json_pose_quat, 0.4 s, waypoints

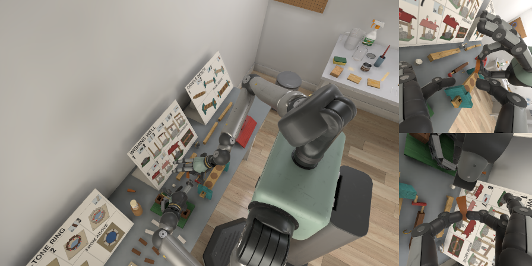R 461 -66 177, 63 24 -74, 66 34 67, 5, tips 0 -15 129, 23 77 145, 0 8 130, -23 78 145. L 443 -8 162, 19 -91 -38, -53 -42 74, 34, tips 0 27 129, 23 -100 132, 0 -25 131, -23 -100 132. Base. Camera 159 428 1295, 26 -53 -81, -89 -45 1
{"right": {"position": [0.461, -0.066, 0.177], "rotation": [0.215, 0.495, 0.791, 0.289], "gripper": 0.005, "thumb": [0.000, -0.015, 0.129], "index": [0.023, 0.077, 0.145], "middle": [0.000, 0.008, 0.130], "ring": [-0.023, 0.078, 0.145]}, "left": {"position": [0.443, -0.008, 0.162], "rotation": [0.507, 0.810, -0.181, 0.230], "gripper": 0.034, "thumb": [0.000, 0.027, 0.129], "index": [0.023, -0.100, 0.132], "middle": [0.000, -0.025, 0.131], "ring": [-0.023, -0.100, 0.132]}, "base": [0.000, 0.000, 0.000]}

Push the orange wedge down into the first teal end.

{"right": {"position": [0.460, -0.066, 0.178], "gripper": 0.000, "thumb": [0.000, -0.010, 0.127], "middle": [0.000, 0.001, 0.126]}, "left": {"index": [0.023, -0.104, 0.128], "ring": [-0.023, -0.104, 0.128]}, "base": [-0.007, -0.022, -0.181]}
